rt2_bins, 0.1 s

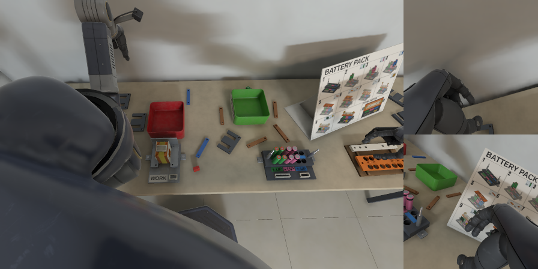R 614 -302 992, -8 33 -94, 55 80 23, 40, tips 15 19 125, 24 74 126, 6 74 125, -10 40 66, -21 39 60. L 432 615 1089, 1 1 -100, -63 -78 -2, 13, tips 15 -26 124, 16 -66 125, 7 -43 74, -10 -41 66, -21 -39 60. Base. Head 34 60. Camera 89 37 1527, 41 27 -87, 55 -83 0

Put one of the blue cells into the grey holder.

0 128 128 128 128 128 128 150 128 128 128 128 128 128 128 128 128 128 128 128 128 128 128 117 143 123 129 129 133 220 128 128 128 128 128 128 128 128 128 128 128 128 128 128 128 128 128 128 128 128
